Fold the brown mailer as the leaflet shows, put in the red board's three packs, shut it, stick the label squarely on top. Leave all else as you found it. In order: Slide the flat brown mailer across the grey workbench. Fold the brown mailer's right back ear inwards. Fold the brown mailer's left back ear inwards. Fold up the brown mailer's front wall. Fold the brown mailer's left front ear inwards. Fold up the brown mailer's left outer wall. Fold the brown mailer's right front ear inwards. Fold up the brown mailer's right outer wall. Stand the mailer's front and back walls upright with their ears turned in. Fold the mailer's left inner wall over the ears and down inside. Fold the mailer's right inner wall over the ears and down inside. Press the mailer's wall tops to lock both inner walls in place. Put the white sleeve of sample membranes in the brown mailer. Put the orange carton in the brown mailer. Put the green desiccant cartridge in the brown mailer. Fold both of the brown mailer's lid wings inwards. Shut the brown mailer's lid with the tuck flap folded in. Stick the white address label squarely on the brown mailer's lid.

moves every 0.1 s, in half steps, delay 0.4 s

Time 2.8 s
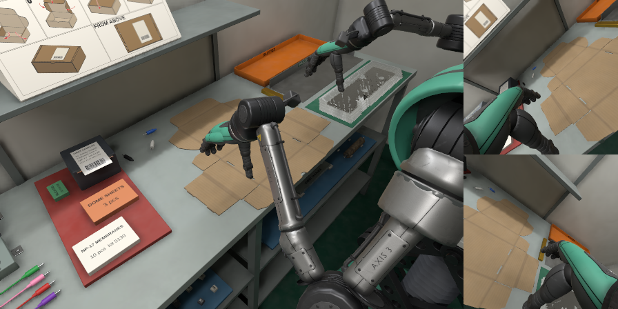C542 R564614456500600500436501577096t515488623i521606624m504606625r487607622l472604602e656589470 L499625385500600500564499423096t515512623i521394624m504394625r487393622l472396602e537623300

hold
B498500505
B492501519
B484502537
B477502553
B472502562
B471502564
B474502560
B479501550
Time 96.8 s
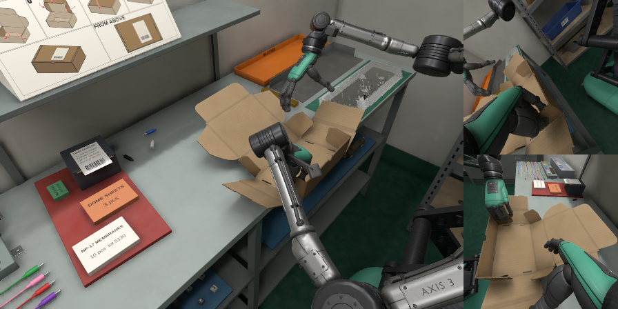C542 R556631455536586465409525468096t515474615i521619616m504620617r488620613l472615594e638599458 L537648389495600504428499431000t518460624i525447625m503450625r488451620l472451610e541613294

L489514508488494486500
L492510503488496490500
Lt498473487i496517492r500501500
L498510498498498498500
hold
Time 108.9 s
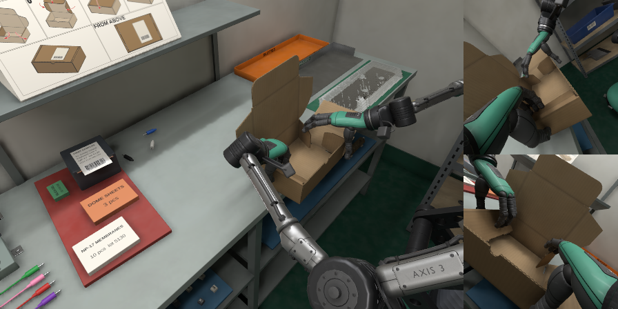C542 R566653431464593505419466548096t515474615i521619616m504620617r488620614l472615594e681608452 L528652402509599513441516421038t515478624i521427625m504424625r487426622l472427609e542614304

Rm498500499 L496502499t500497500i500504500m500503500r500501500
R498510502 Ll500502500
R498498502495500497500t499500501m498500500 L495502497t500497500i500504500m500503500r500501500l500502500
R498486502495500495500 L495502493t500496499i500505499l500502500
R498468502492498489500 Lt500496499i500506499m500503499r500501500l500502500
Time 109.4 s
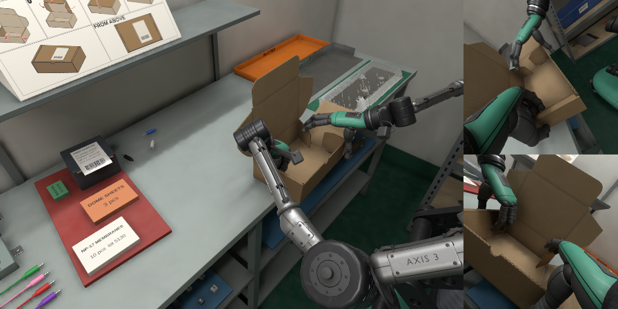C542 R566653431464593505419466548096t515474615i521619616m504619617r488620613l472615594e681608452 L527654402498600497440497420030t515474623i521431625m504428625r487428622l472431609e539611308

R500454502489496483500t499500500m501500500r500498501 L497500496t500495499i499506499m500503499r500501500l500502500
R500446502487496480500t500500499r499504499 Lt500494499m500503499r500502500
R502450500487496480500r499506498 Lt501492499i500506499
R502468500492498485500m501500500 Lt501491498i500507498m500503500r500502500l500501500
Rt501500500 Lt501490498i500508498m500503500l500502500
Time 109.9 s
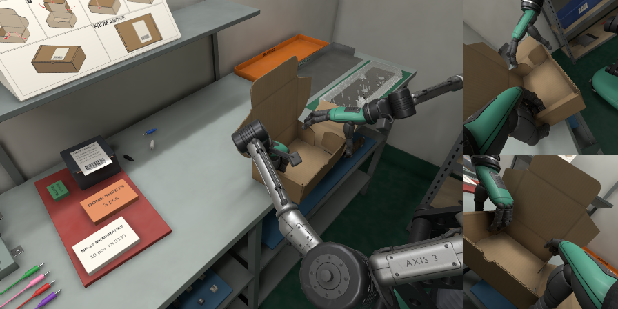C542 R566648431470595502417473548096t514474616i521619616m502620617r489614616l472615594e680606453 L527655400498600497440497420025t515472623i521433625m504431625r487429622l472434609e539611307

Lt501489497i500508498m500504499r500502499
Lt501489497i500509498m500504499l500502500
Lt501488497i499510498m500504499r500502500
Lt501486496i499510497m500505499r500501500
L502498500t501484495i499511497l500501500
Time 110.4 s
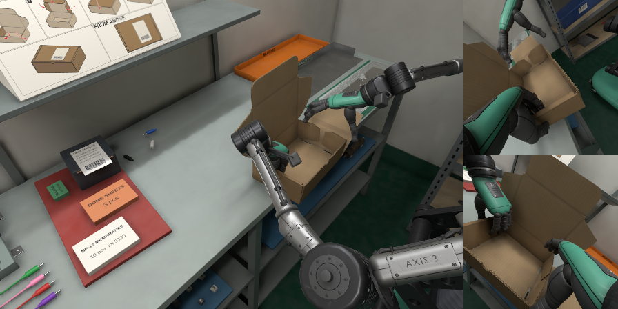C542 R567640431482598494413487548096t515474615i521619616m504620617r488620614l472615594e676602457 L526655400498600497440497420019t516469623i521435625m504433625r488432622l472436609e539611307

Lt501483494i500512496m500506498r500502500l500502500
Lt501482494i500512496r500501500
Lt501481493i499513496m500506498r500501500
Lt502480493i499513496r500502500l501501500
Lt502479492i499514495m500506498
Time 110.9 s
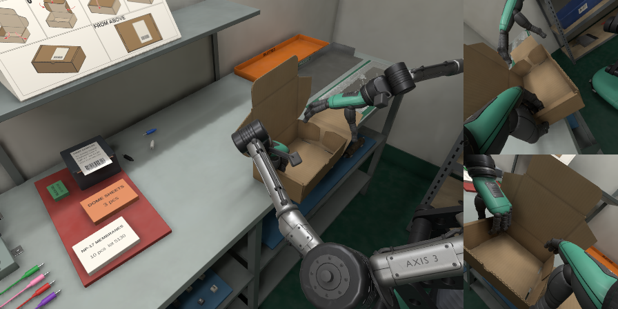C542 R567640431482598494413487548096t515474615i521619616m504620617r488620614l472615594e676602457 L527654400498600498440497420017t515468623i521437625m504435625r488434621l472438609e539611307

Lt502478492i500515495m501507498
Lt502477491r500502499l500501500
Lt502476491i499516495r500503499
Lt502474490m500507498
Lt502474489i499517494m500507497l500502500
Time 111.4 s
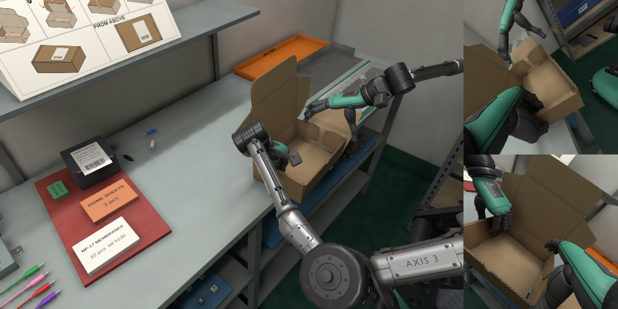C542 R567640431482598494413487548096t515474615i521619616m504620617r488620614l472615594e676602457 L527654400498600498440497420016t515467623i521437625m504436625r487436621l472439609e539611306

Lt502473488i500518493m500508497
hold
Lt502475489l500502499
hold
hold
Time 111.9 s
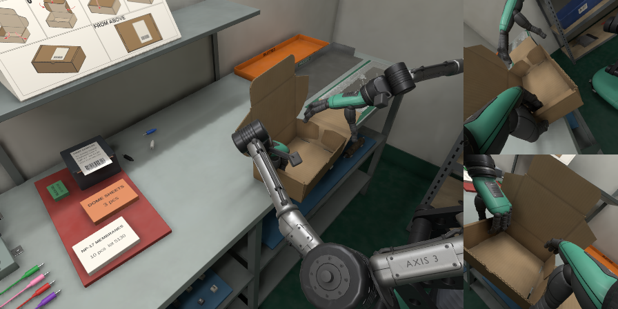C542 R567640431482598494413487548096t515474615i521619616m504620617r488620614l472615594e676602457 L527654400498600498440497420011t516465623i521439625m504438625r487437621l472440609e539611306

hold
R484498498503484495500t500503502i500497503m500497503r500496503l500496503
R467500497507470491500t500509506i500491506m500491506r500490506l500491507 Lt500478490i498516494m500506498r500501500
R459500498508464487500t500512507i500487508m500488508r500487507l500489508
R461500498508462487500i500487507m500487505r500487505l500490506
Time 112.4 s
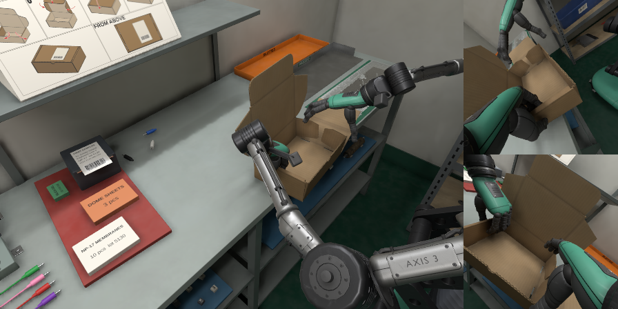C542 R567640431482598494413487548096t515474615i521619616m504620617r488620614l472615594e676602457 L527654400498600498440497420005t516461622i522442624m504440624r488439620l472441609e539611306

R461500498506462489500t500507503i500486504m500487502r500489502l500490505
R463502495506464489500t500510503i500488502m500488501r500490501
R465512497506464489500t500511502i500491500m500488500r500488500l500498501e454496503
R471526498507462491500t500509501i500490500m500488500r500488500l500498501
R484548498503462495500t500508500i500489500m500488500r500488500l500494503
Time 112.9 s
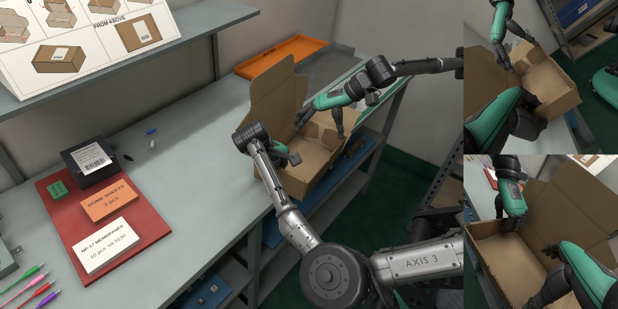C542 R559641430492600496402493521096t515486622i521605625m504605625r488604621l472601604e667603458 L527654400498600498440497420004t516461622i521442625m504441624r488439620l472441609e539611307

R496570499502464500500t500510500i500490500m500495500r500495500l500488503
R502576500500468500500t500510500i500496500m500495500r500495500
R502570502500474500500t500506500i500501500m500499500
R500554502500484502500t500505500i500496500m500496500 L500498498507500495500
R500538500t500500499i500498500m500498500 L497500494516500488500
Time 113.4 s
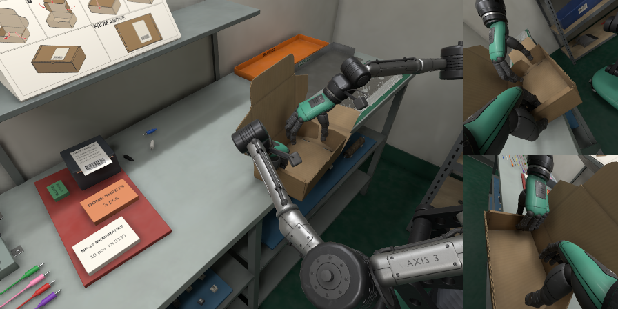C542 R552648430501600500401501487070t515501625i521585626m504585625r488586622l472592608e657604458 L527655400498600498440497420004t516461622i521442625m504441624r488439620l472441609e539611307

R504524499t500503500 L495500495520500485500t500478491i499517493r500501500l501502500
R506522499t500510500i500496500m500498500 L495498497522500485500
Rt501519499i500492499m500496499 L493498497522498483500
Rt501520498i500490499m500495499 L493500497520498483500i500518493m500507498r500502500l502505499
R504522501500500498500t501518499i500492500m500498500 L493500497520500485500
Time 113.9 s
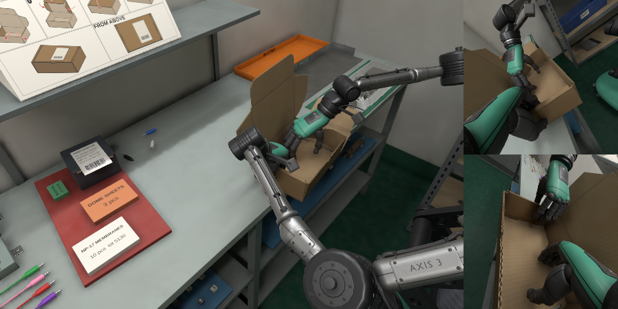C542 R552661430499600500404499471059t515507624i521581625m504581625r488583622l472584609e656607456 L527655400504600505440506420004t516461622i521442625m504441624r488439620l472440609e540612305

Rt501513499i500497500 L493500497520500485500
R504522499t500506500i500499500m500502501 L495500497513498490500
Rt500502500i500501500m500502500 L496500499m501506497r501503499l501508498
Rt500498500i500502500m500502500
Rm500502500
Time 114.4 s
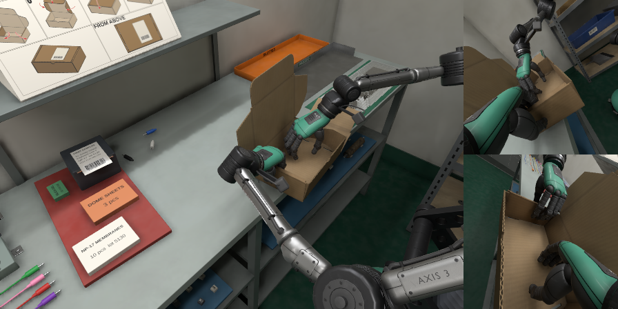C542 R552661430499600500404499471046t515517624i521577625m504577625r488583622l472584609e656607456 L527655400518596523442529424004t515461622i522443626m504441625r487439621l472438610e543616302

Rt500496501i500502501 Lt500481492i498516493m500505498l502507498
Rt500495501m500502500 L498502500493498505500t499484494i498515494m500504498r500502499
Ri500503500 L498504502484498512500t499486495i498514494l502508498
Ri500504500 L499506504480496515500t499488495i499513494m500503498l501507498
L499508504478496517500t499489496i499513495r500501500
Rt500495501 L499510504476498518500t499489496i499512495
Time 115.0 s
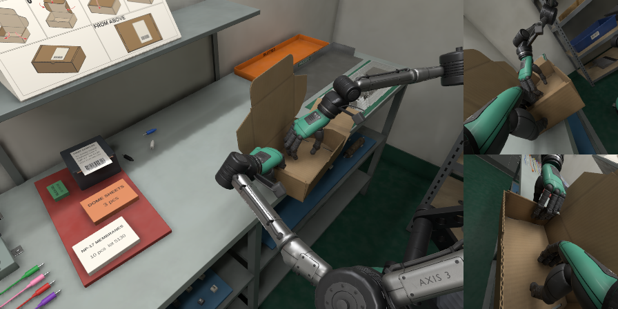C542 R552661430499600500404499471045t515518623i521577625m504580625r488583622l472584609e656607456 L527655400520595526442532425004t515461622i522442626m504441625r488440621l472437610e544617301

L498512502478498515500t499490497i499511496l501504499
L498512500485498510500m500502500
Lt498490497
Rt500494501
hold
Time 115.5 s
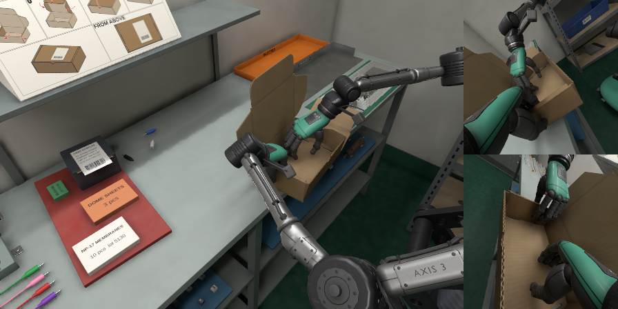C542 R552661430499600500404499471046t515519623i520577625m504581625r488583622l472584609e656607456 L527655400505600507440509421005t515462623i521443625m504442625r488440621l472441609e541614304

R504520501m500501501 Li499510496
R504512501
R504500501t500493501i501504501
R502478502 Ll501502500
R500450500i500502500 L496512499
R498424500
R498412500
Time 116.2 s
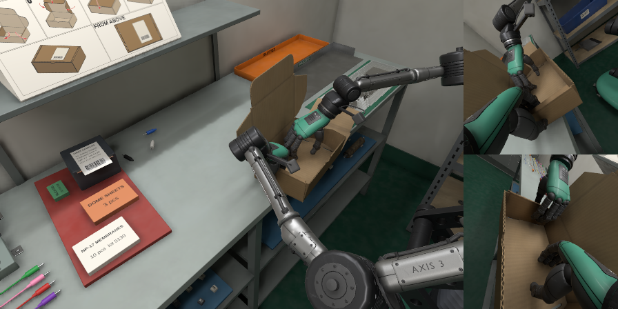C542 R552661430499600500404499471046t515519624i520578625m504581625r488583622l472584609e656607456 L527655400502600504440504420005t515462623i520443625m504442625r488441621l472442609e541613305

R498406500
R503410506498498500500
R527438530496488503500
R552466555493476507500 Ll500502499
R569480569492470511500
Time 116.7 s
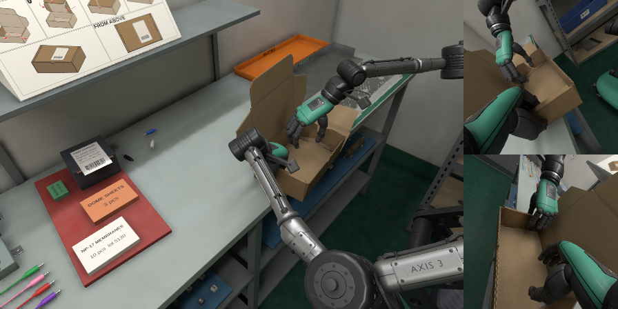C542 R553647430500600500404500471055t514512624i521582625m504582626r488583622l472584609e656603459 L527655400502600504440504420005t515462623i520443625m504442625r488441621l472442609e541613305

R571482572492470511500
R571484572493470509500
R569484573491470509500
R572484574492470511500
R570484575492470511500
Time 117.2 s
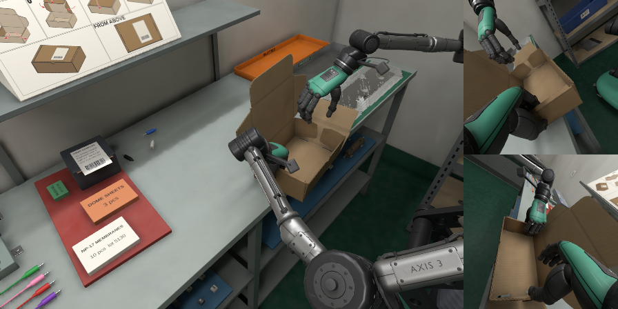C542 R562631439495600496410493457055t514512624i521582625m504582626r488583622l472584609e668593462 L527655400502600504440504420005t515462623i520443625m504442625r488441621l472442609e541613305

R566496577492472511500
R556514581490476512500e506496499
R538540579489484510500e486516502
R521562576489492510500e472542500
R510576569487498510500 Lt500490496l499502500
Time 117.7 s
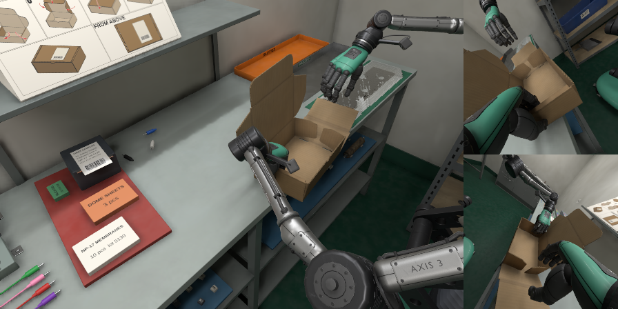C542 R580626457486598487426481436055t514512624i521582625m504582626r488583622l472584609e683583462 L527655400502600504440504420005t514462623i520443625m504442625r488441621l472442609e541613305

R507582562485500510500
R504590538484500512500
R500590516484500512500
R501562504491500507500
R498524500 Li500509497l500503500
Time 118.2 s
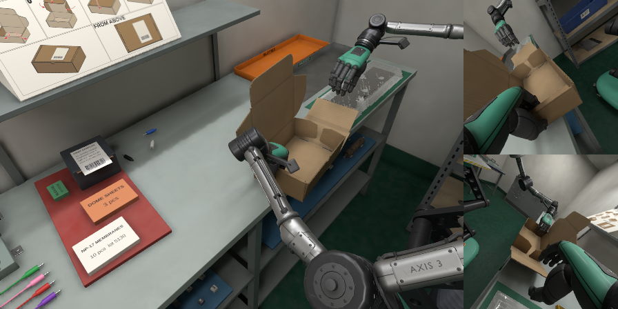C542 R589636477477594475437466430055t514512624i521582625m504582626r488583622l472584609e680589462 L527655400502600504440504420005t515462623i520443625m504442625r488441621l472442609e540613305

hold
hold
R483502478493498505500
R467498456484498512500
R463484453478500517500
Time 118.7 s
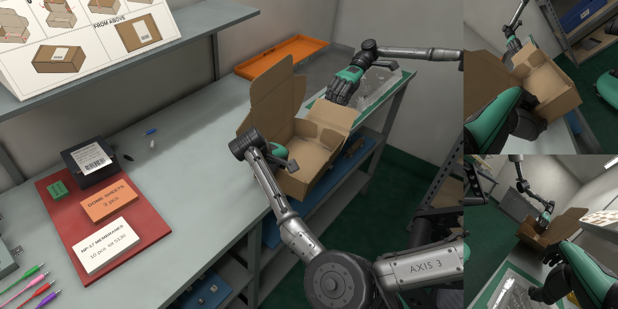C542 R590653482468588465441453434055t514512624i521582625m504582626r488583622l472584609e670600459 L527655400502600504440504420005t515463623i521443625m504442625r488441621l471443609e540613305

R468468462479500519500e501510494
R470460464481500519500
R470460462484500514500
R468464458486500512500
R463466457487500510500e500520486
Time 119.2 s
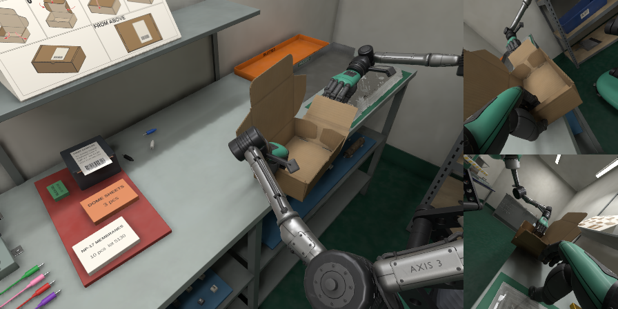C542 R585651475462582457445443439055t514512624i521582625m504582626r488583622l472584609e669603458 L527655400502600504440504420005t515463623i521444625m504442625r488441621l471443610e540613305

R463474455491500507500e498524484 Lt499489497i500508497m500500499l501502499
R463480453493500507500e498518488
R461488453495500505500m500501499
R461494453496500503500 Lm500503499
R465502457
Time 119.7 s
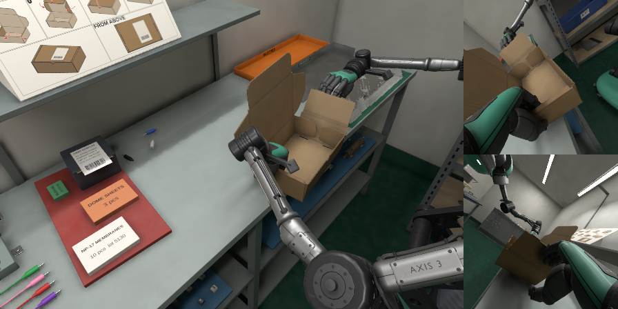C542 R576641464452569446454428448055t514512624i521582625m504581626r488583622l472584609e670606456 L527655400502600504440504420005t515463623i521444625m504442625r488441621l471444610e540613305

R468510460502500498500
R473516466505500495500
R475522467509500493500
R478528471513500490500m500500501
R480528477513500490500i501503501
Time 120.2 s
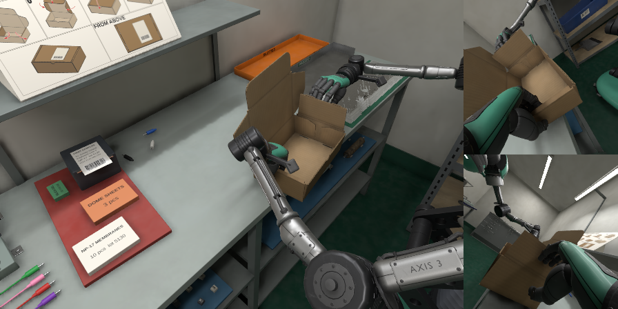C542 R566637451450565443457424451055t514512624i521581625m504582625r488583622l472584609e668611453 L527655400502600504440504420005t515464624i522444625m504443624r488441621l472444609e540613305

R488518486509502493500
hold
Ri500499500
hold
R496502501502498498500t501503500m500497500r500497500l500498500
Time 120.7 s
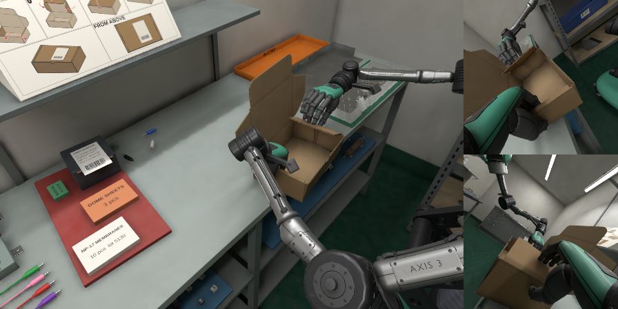C542 R561643444455573448452431445055t514512624i521582625m504582625r488583622l472584609e666612452 L527655400502600504440504420005t515464624i522444625m504443624r488441621l472444609e540613305

R490508499511498490500t501505500i499496500m500495500r500495500l500496500 Lt500488496i499507498m501501500
R486514500519498481500r500495500l500496500e486476518
R488516500525498476500t500499500i500495500m500495500r500495500l500496500
R492518497527500476500i500494500m500495500r500495500l500496500
R496518499527500478500i500494500m499500500r500495500l500496500
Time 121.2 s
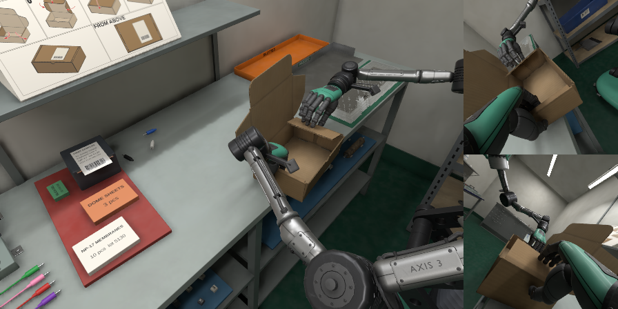C542 R560644443457575450450434443054t515514624i521582626m504582625r488581622l472583609e666612453 L527655400502600504440504420005t515464624i522444625m504443624r488441621l472444609e540613305

R498516500527500478500t500501500i500498499m499500500l500495500
R498516500527500478500t500508500i500496499m500498500r500499500
R498516502527500476500t500508499
R498514502527500476500t500507499i500496499m500497499l500498500
R498514500527500476500t500505499i500495499m500497499l500497500
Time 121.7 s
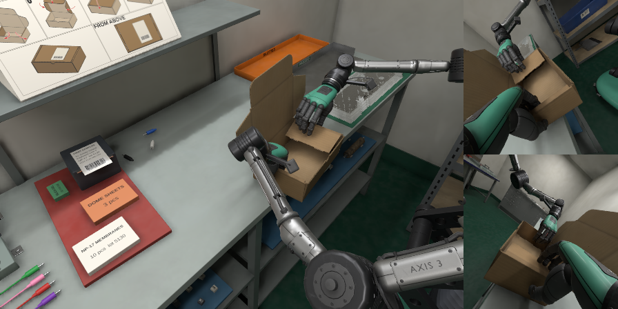C542 R559649443474592469440460431048t515514624i521575626m504578625r488573622l472576609e663606457 L527655400502600504440504420005t515463623i521444625m505443625r488441621l472444609e540613305

R497514496527500476500t500504500m500497500 Lt501488496m500502499l502503499
R495512497525500478500
R496508499516500488500t500502500i500496500m500498500r500499500l500498500
Rt500502500m500497500l500497500
Rt500502500i500496501
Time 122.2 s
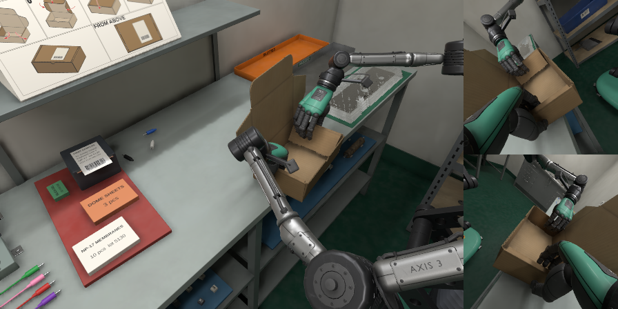C542 R559653444495600493435491424034t515523623i521571624m504574625r488573622l472571609e658601460 L527655400502600504440504420005t515463623i521444625m505443625r488441621l472444609e540613305

R500500502t500503500i500496500m500498500r500499500l501498500
R503500504i500496500m500497500l501498500
R507502507t500503499i500496499l500497500
Rt500503499i500495499m500497499
R503500504m500497499r500499500l500498500
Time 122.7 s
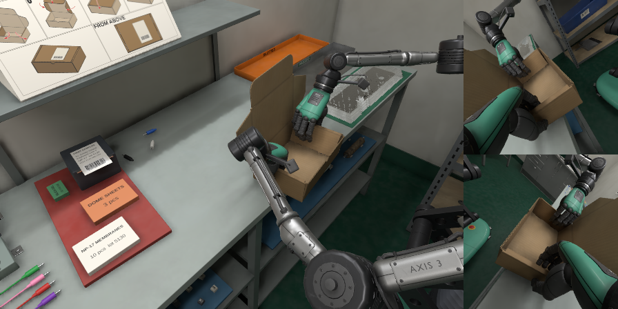C542 R559654444502600503435504424028t516527624i521568625m504571625r488572622l472568609e654600460 L527655400502600504440504420005t515463623i521444625m505443625r488441621l472444609e540613305

Rt500502500i500495499
Rt500503500i500495499m500497500
Rt500504499i500494499r500499500
Rt500506499i499493499m500497500l500499500
Rt500507498i499493498m500496499r500499500l500498500
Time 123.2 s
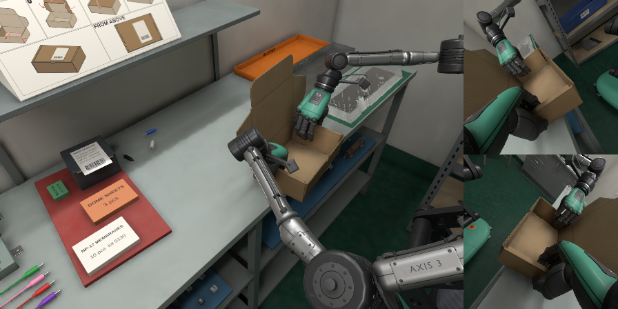C542 R560654445502600503435503424022t516530623i521566625m504568625r488571622l472564609e655600460 L527655400502600504440504420005t515463623i521444625m505443625r488441621l472444609e540613305

Rt501508498i500492498m500496499r500498500l500498500
Rt501509498i500491498m500495499l500498500
Rt501510498
Rt501512496i499490497m500495498r500498500 Lt502489497l500502499
Rt501514496i499489497m500494498l500498499
Rt501515495i500488497m500493498r500498499
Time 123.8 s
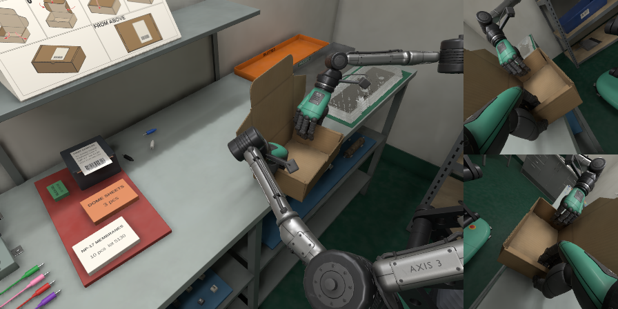C542 R560654445502600503435503424017t515533623i521564625m504566625r488569622l472563610e655600460 L527655400502600504440504420005t515463623i521444625m505443625r488441621l472444609e540613305

Rt502516495r500498499
Rt502517494i499487496m501493498
Rt502519493i499486495m501493497
R500500500498502500500t502520492i499486495m500492497
R502500502493502507500t502521492
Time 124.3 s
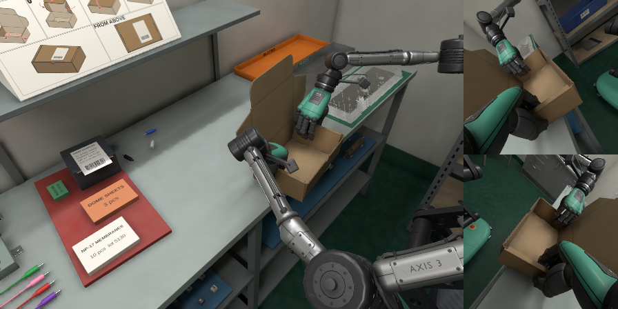C542 R560654445502600503435503424015t515533623i521563626m504564625r488566621l472562609e655600460 L527655400502600504440504420005t515463624i521444625m505443625r488441621l472443609e540613305

R503502504486500512500t502522491i499486495r500499500
R503502504480500517500 L500510498
R501502504480500517500t503522491i500486495m501493497
R502502502480500517500t503522491i500487495m501494498r500499500l501498500e520506497
R500502502480500517500t503522491i499488495l501497500
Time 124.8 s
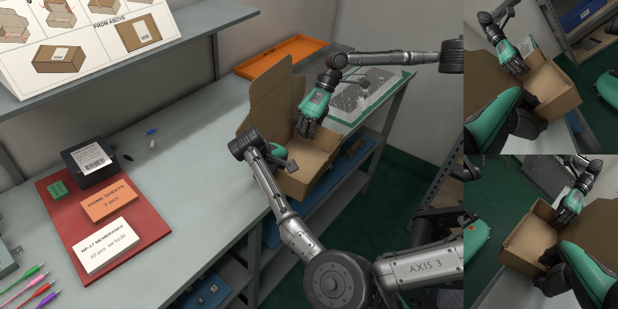C542 R560654445500600500434500425012t515535623i521560625m504562625r488565621l472562609e656600460 L526655400502600504440504420005t515463624i521444625m505443625r488441621l472443609e540613305

R500502502480500517500i499487495r500499500l501496499
R500502500480500517500m500495498r500499500l501495499
R500502500488502512500r500499500
R498502498495502505500r500498500
hold
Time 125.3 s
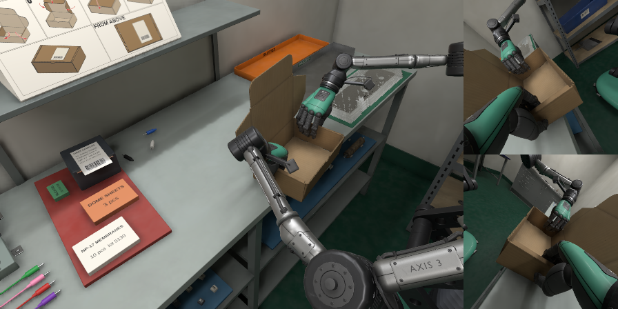C542 R561654446485598483436478426005t516539622i521557624m504559624r488563621l472564610e661602459 L526655400502600504440504420005t515464624i521444625m505443625r488441621l472444609e540613305

Lt502488496l502502500
R498502498500502500500t502519492i498488495l501493498
R495502497507502493500t501516494i498489496m500496498
R495504495514502488500t501514495i499491496m500497498
R493506495520502485500t501512496i500491497m500497499l500495499
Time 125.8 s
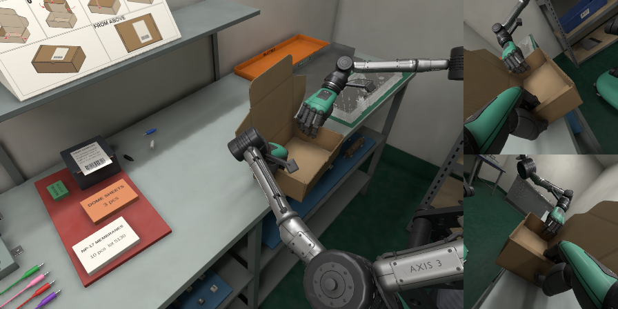C542 R561654446479594475439467428004t516539622i522557625m504559624r488562621l473565610e663604458 L526655400502600504440504420005t515464624i521444625m505443625r488441621l472443609e540613305

R493510495522502483500t501511496i500492497
R495512495521502481500i499493497m500498499
R495512495519502481500t500510497
R495512497512502488500
Ri500494498m500499500
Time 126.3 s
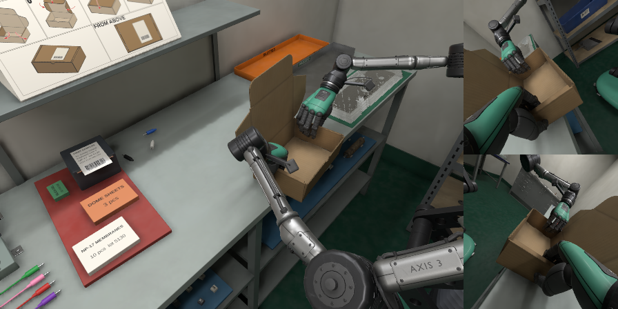C542 R561654445486598484437479425005t516538622i521557625m504559624r488562621l473563609e661602459 L526655400502600504440504420005t515463624i521444625m505443625r488441621l473443609e540613305

hold
hold
R493508505500502498500i500495499 L493506505
R488504512500504498500 L486502514
R482504517500506500500l500499500 L477502524m499502499l500502499
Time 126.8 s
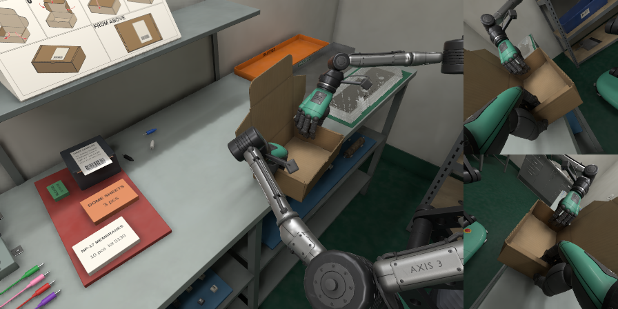C542 R561655445497600497435496424006t515537623i520556624m504558624r488561621l473561609e657600460 L526655400502600504440504420005t515463624i521444625m505443625r488441621l473443609e540613305

R481506521500508500500t501512496i500494498m500498499 L472504528
R479506523500510500500 L470504531
R477506526500510500500 L468504533498502500500
R475506526500510500500 L466504533
R475506526502510498500i499494498 L464504533500500500500
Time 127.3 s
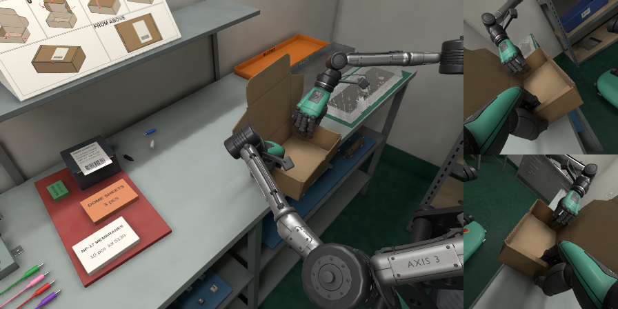C542 R558655447498600497433496426006t515537623i521556625m504559624r488561621l473561609e656601460 L524655402502600503440504420005t515464624i521444625m504443625r488441621l473443609e540612308

R477506524502508498500m500498500l499498500 L466504531
R479506521500508500500 L470504529
R483506519500508500500 L473504524i500505498m500501499l499503499
R486506516500506500500 L479504519
R492506511 L486504512
